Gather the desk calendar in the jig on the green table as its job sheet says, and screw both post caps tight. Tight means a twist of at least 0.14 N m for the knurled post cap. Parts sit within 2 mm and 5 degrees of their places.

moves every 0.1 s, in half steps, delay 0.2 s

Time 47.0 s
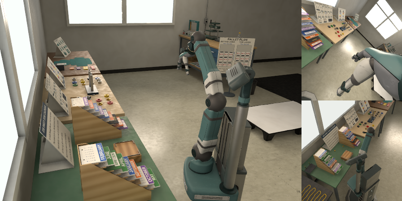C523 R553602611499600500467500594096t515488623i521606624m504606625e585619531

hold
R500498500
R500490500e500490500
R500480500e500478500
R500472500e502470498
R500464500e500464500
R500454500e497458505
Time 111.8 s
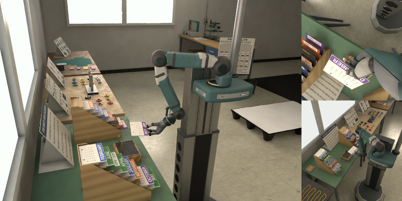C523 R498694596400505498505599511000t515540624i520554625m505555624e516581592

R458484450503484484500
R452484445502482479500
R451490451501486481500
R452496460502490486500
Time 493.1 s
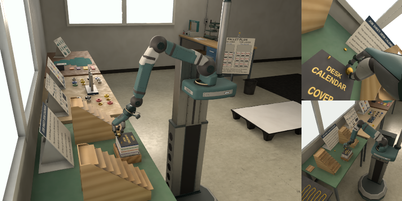C523 R457698581500600500403500475003t504533624i524557625m507545569e514563600

Rt509512496
Rt506511496
Rt498495500i497507501
Rt496488502i498511502
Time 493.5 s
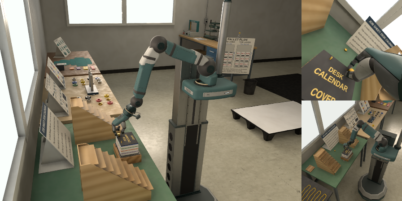C523 R457698580500600500403500474002t516534624i518557624m507545569e514563599

Ri499511501
Rt492495500i504505500
Rt488501500i510500500
Rt486505499i513495500
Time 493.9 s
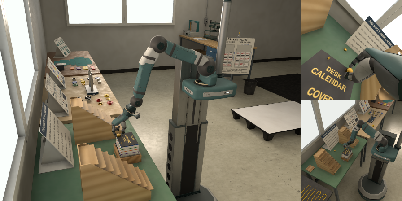C523 R457698581500600500403500475011t517529624i515565626m507545569e514563600

Rt488507500i511493500
Rt496508500i504492500
Rt504510499i497490498
Rt510512499i493487497
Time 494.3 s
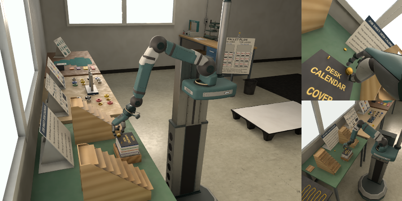C523 R457698581500600500403500475010t503529624i528564626m507545569e514563600

Rt511509499i494491497
hold
Rt510508499i497494498
hold
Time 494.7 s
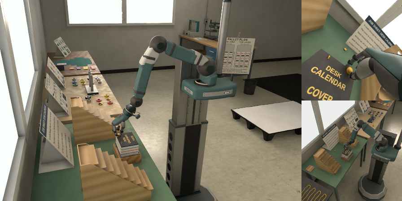C523 R457698581500600500403500475001t502534624i526556625m507545569e514563600

hold
Rt510509499
Ri497494497
Rt510509498
hold
Rt501500500i500503501
Rt498498500i502505501
Rt497497500i503506501
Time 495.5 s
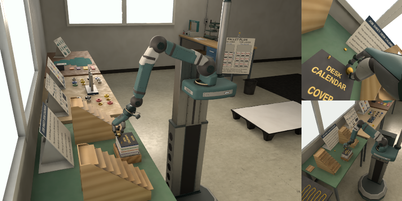C523 R457698581500600500403500475003t504533624i525557625m507545569e514563600

Rt498499500i503503500
Rt498501500i503501500
Rt498502500i503499500
Rt498502500i503498500
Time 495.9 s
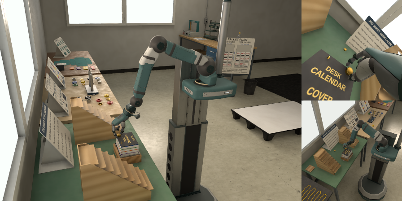C523 R457698581500600500403500475008t501530624i528563626m507545569e514563600

Rt500503500i500496500
Rt504507499i496493498
Rt509511499i493489497
Rt511512498i494489496
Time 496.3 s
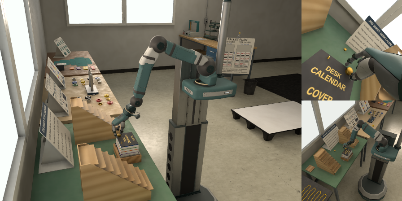C523 R457698581500600500403500475004t499533624i530560626m507545569e514563600

Rt511508499i496493498
hold
Ri497494498
hold
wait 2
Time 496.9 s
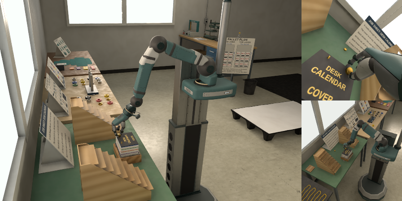C523 R457698581500600500403500475002t503534624i526556625m507545569e514563600

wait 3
Rt505509499i498494498
Rt500503499i502501499
Rt496498499i504505500
Rt499497500i503506501
Rt503495500i497508501
Rt510494500i491507500
Rt513494500i488505500
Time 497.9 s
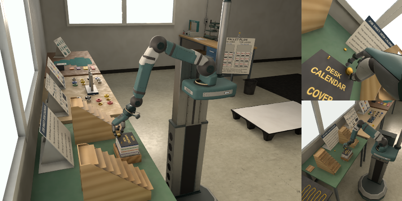C523 R457698581500600500403500475006t500532624i529560625m507545569e514563600

Rt499501500i501500500
Rt501500500i498501500m500499502
Rt505499500i496501499m500499505
hold
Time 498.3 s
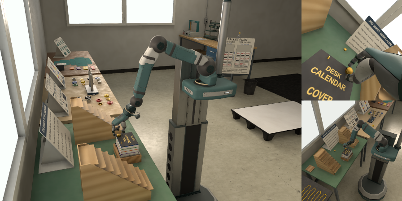C523 R457698581500600500403500475013t508527624i522567626m507545569e514563600

Ri497501500
R501500503i498500500
R500500504i499500500
hold
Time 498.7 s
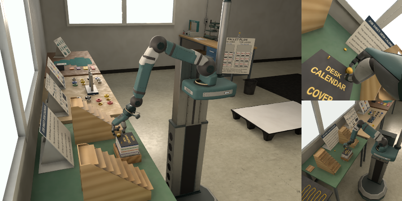C523 R457698581500600500403500475015t515526624i516568625m507544574e514563600

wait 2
Rt500504500i500496500
hold
Rt500504500i500496500
Rt500504500i499500500
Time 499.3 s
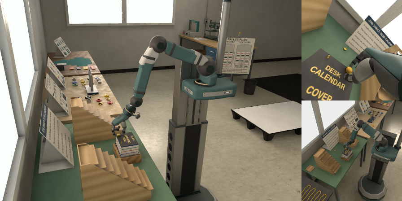C523 R457698582500600500403500475014t515526624i515568625m507544574e514563600

Rt500499500i500499500
Rt500503499i501495499m500500499
Rt501508498i502490498m500500497
Rt501511497i502488497
Rm500500497
Rt501511497i501488497m500500497
Rm500500497
Rm500500497
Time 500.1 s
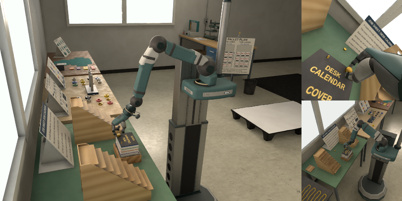C523 R457698582500600500403500475008t515530624i516564625m507544571e514563600

Rm500500497
hold
Rm500500497
hold
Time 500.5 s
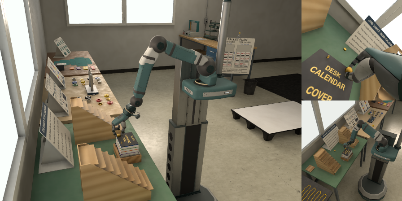C523 R457698582500600500403500475008t515530624i515564626m507544567e514563600

hold
Rm500501498
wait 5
Rt501507498i501493498m500500501
Rt500496500i500504500m500500502
Rt499495500i501505500m500500503
Rt494497500i506503500
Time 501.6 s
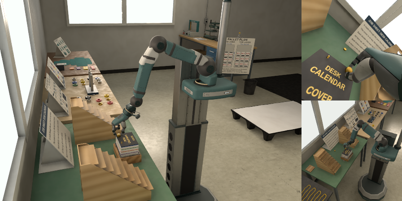C523 R457698582500600500403500475009t515530624i515564626m507545563e514563600

Rt488501500i511498500m500500502
R500500500t486506500i513494500m500500502
Rt490508500i509493500
Rt498509500i502492499m500500502
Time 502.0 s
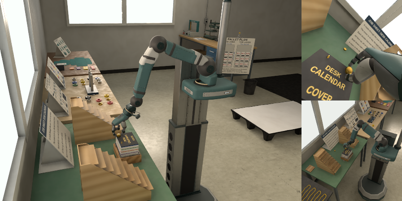C523 R457698582500600500403500475014t509527624i521567626m507545566e514563600

Rt506511499i496489498
Rt510513498i494487496
Rt511508499i495491497
Rt511508499i495492497
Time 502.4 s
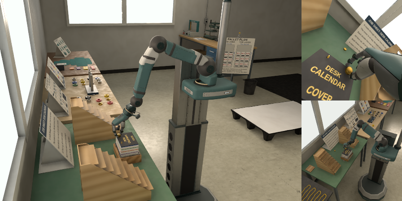C523 R457698582500600500403500475002t501535624i529559625m507545568e514563600

Rt511508498i495492497m500500501
Rt511509497i494492496
Rt512509497i494492496
Rt513510496i494491496
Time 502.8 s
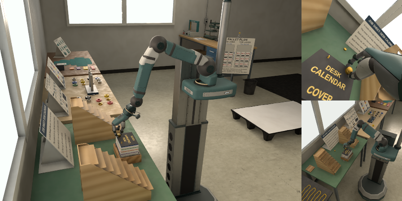C523 R457698581500600500403500475002t504534624i526558626m507545569e514563600

Rt513511496i494490496
Rt513512496
Rt513513497i498488497
Rt510499501i497502501
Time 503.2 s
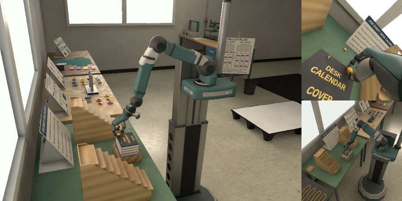C523 R457698581500600500403500475006t506532624i521561625m507545569e514563600

Rt508496500i498505500
Rt507495500i499505500
Rt499497500i503503500
Rt490500500i509500500
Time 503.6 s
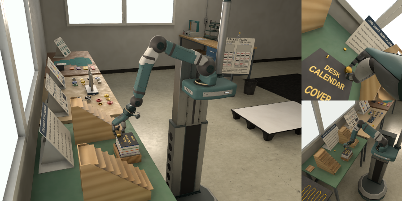C523 R457698582500600500403500475011t514529624i515565626m507545569e514563600

Rt485505500i513496500
Rt486507500i513493500
Rt494508500i506492499
Rt503511499i499490498
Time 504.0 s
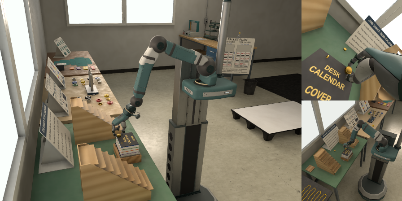C523 R457698582500600500403500475015t510526624i521567626m507545569e514563600

Rt509513498i493487496
Rt511509499i494490497
hold
Rt511507499i495491497
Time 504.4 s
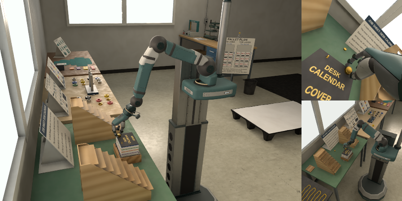C523 R457698582500600500403500475000t502536624i529558625m507545569e514563600

Rt512508498i494491496
Rt512508497i493491496
Rt514509497i494490496
Rt514510497i494490496
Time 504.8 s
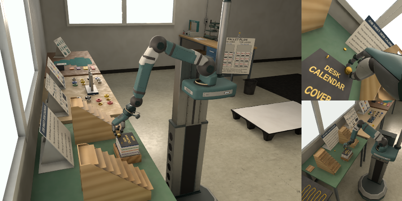C523 R457698582500600500403500475003t503535624i525560626m507545569e514563600

Rt513511496
Rt513512496i497488496
Rt510499500i497501500
Rt508496500i498503500
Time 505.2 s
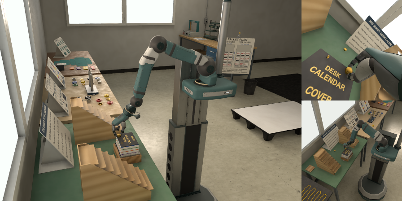C523 R457698581500600500403500475007t507532624i518563626m507545569e514563600

Rt508495500i499505500
Rt501497500i500504500
Rt493499500i506502500
Rt486503500i512497500
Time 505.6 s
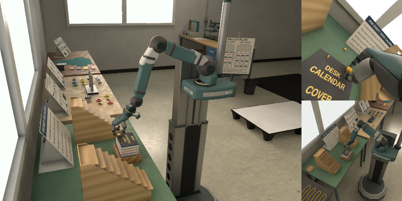C523 R457698581500600500403500475013t516528624i515566626m507545570e514563600

Rt485507500i514493500
Rt490508500i509492499
Rt499509500i501491499
Rt507512499i495489497
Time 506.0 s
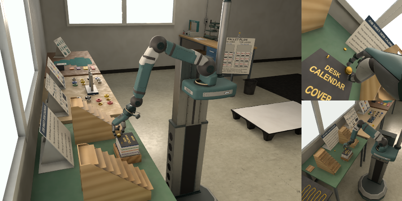C523 R457698582500600500403500475009t502530624i528564626m507545569e514563600

Rt510512498i493487496
Rt511507499i495491497
Ri495491497
Rt512507499
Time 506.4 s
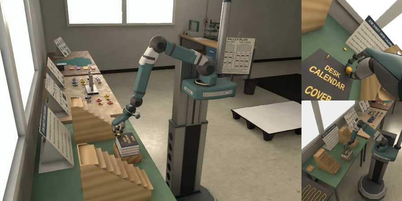C523 R457698582500600500403500475000t502537624i527559625m507545569e514563600

Rt512508498i494491496
Rt513508497i494490496
Rt514509497i494490496
Rt515510497i495489496
hold
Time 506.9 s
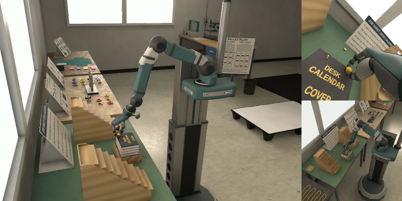C523 R457698582500600500403500475003t503535623i522561626m507545569e514563600

Rt513513496
Rt509498500i498502500
Rt508495500i498505500
Rt506495500i498505500
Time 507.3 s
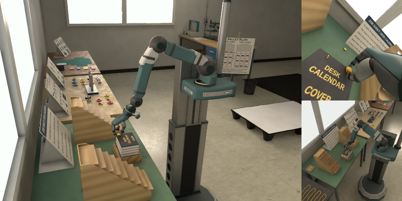C523 R457698582500600500403500475007t509532624i516563626m507545569e514563600

Rt498497500i504503500
Rt489501500i510499500
Rt485505500i514495500
Rt487507500i512493500
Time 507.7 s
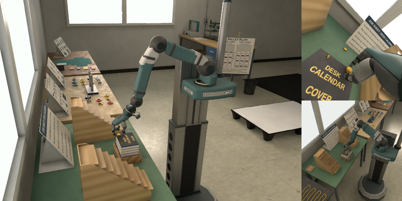C523 R457698581500600500403500475015t515526624i516568626m507545570e514563600

Rt496509500i505492499
Rt505511499i497489498
Rt510513498i493487496
Rt511508499i494491497
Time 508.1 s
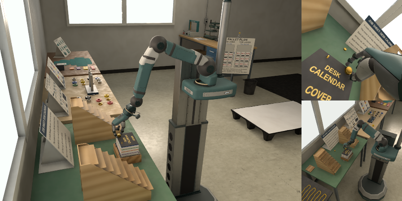C523 R457698582500600500403500475005t500533624i530561626m507545569e514563600

hold
hold
Rt511508499i496491497
Ri495491497
Rt512508498
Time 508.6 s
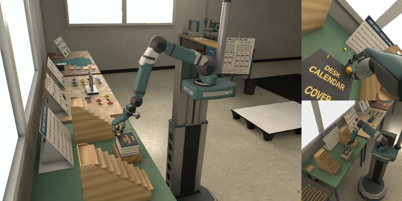C523 R457698582500600500403500475001t503536624i527559626m507545569e514563600

Ri495491496
hold
Rt512509498
Rt503499500i499501500
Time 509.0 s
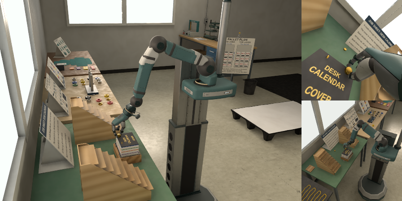C523 R457698581500600500403500475004t504534624i523561626m507545569e514563600

Rt502496500i501504500
Rt501495500i502505500
Rt499497500i503503500
Rt496500500i504500500
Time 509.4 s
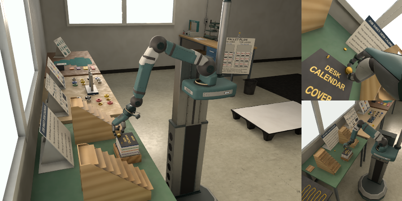C523 R457698581500600500403500475009t506530624i523564626m507545569e514563600

Rt494503500i506497500
Rt494505500i506495500
Rt497506500i502495500
Rt503509500i497492499
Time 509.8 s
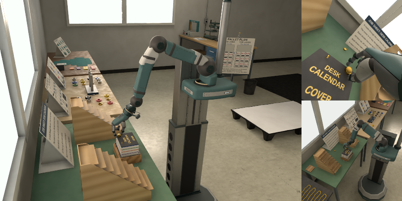C523 R457698582500600500403500475009t501530624i529564626m507545569e514563600

Rt509512499i493488497
Rt510512498i493488496
Rt511507499i495491497
hold
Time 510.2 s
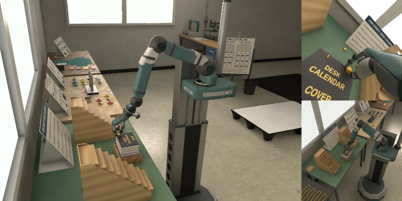C523 R457698582500600500403500475000t502537624i528558626m507545569e514563600

hold
Ri496491497
hold
Rt511507499
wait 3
Rt507508499i498492497
Rt502501500i501499499
Rt498496500i503504499
Rt500495501i501505500
Rt505493500i497506500
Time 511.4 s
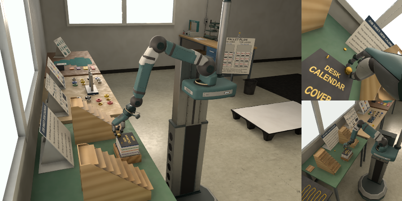C523 R457698582500600500403500475002t502536624i527559626m507545569e514563600

Rt509493500i491506500
Rt512495500i489504500
Rt499501500i501500500
Rt501500500i499500500m500499502
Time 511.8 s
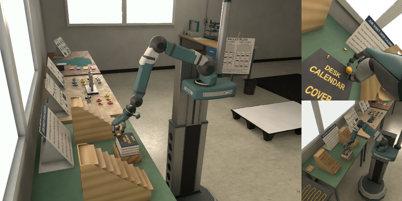C523 R457698582500600500403500475012t506529624i524566625m507545570e514563600

Rt504498500i497500500m499499504
Ri494501500m499499504
hold
R503500499499500502500
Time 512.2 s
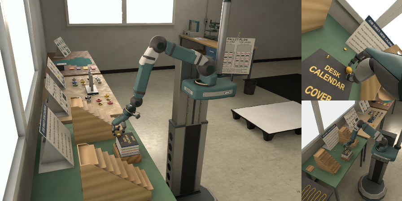C523 R457698582500600500403500475013t509528624i521568626m507544571e514563600

Ri499500500
R501500498
hold
hold
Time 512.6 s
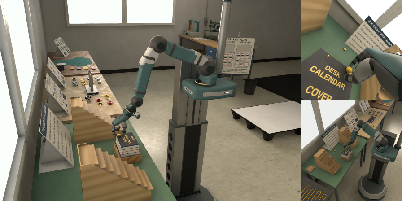C523 R457698581499600500403499475016t515525624i516568626m506543574e514563600

Rt500504500i500494500
hold
Rt500504500i500494499
Rt500504500i500498499
Rt501500500i500497499
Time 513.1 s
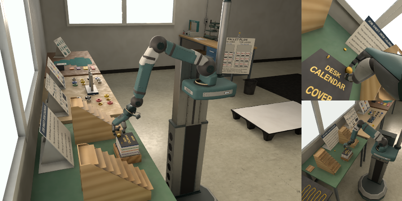C523 R457698581499600500403499475013t515527624i515566626m506543574e514563600

Rt501504499i501493499m500500499
Rt501508498i502488497m500500497
Rt501510497i502487496
Rt501510497i502487496m500500497
Rm500500497
Rm500500497
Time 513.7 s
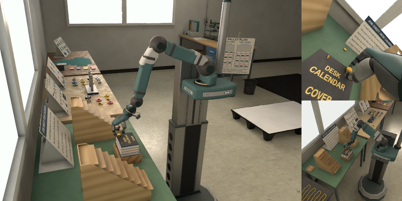C523 R457698581499600500403499475009t515529624i516563626m506544572e514563600

Rm500500497
hold
Rm500500497
hold
Rm500500497
hold
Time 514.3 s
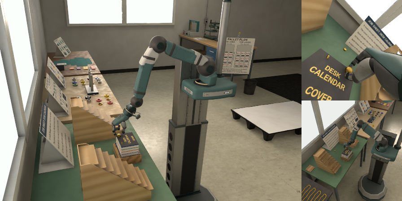C523 R457698581499600500403499475009t515530624i516563625m506544566e514563600

hold
Rm500501499
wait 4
Rt501507498i501493498m500500501
Rt500496500i500504500m500500502
Rt498495500i501505500m500500503
Rt494497500i506502500m500500503
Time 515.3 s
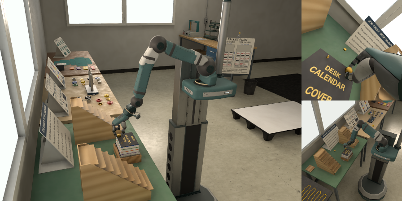C523 R457698581499600500403499475009t515530624i516563625m506545563e514563600

Rt488501500i511498500
Rt486506500i513494500m500500502
Rt490508500i509493500
Rt498509500i502492499m500500502
